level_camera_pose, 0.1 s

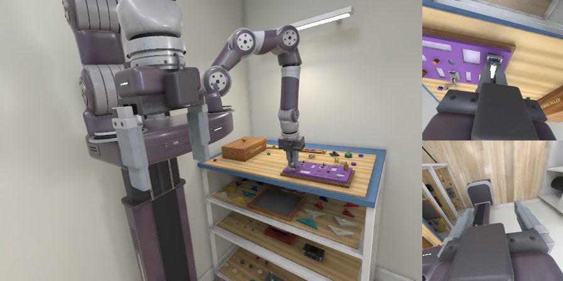R -60 90 263, 0 100 0, -65 0 -76, 94. L 325 342 851, 13 98 16, -76 0 65, 13. Base. Camera 405, -3 23 97, 99 11 0
R485523316500600500435500424094 L581586463513598516424500565013 B500500500

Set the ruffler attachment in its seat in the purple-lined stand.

L581585463513598516424500565008
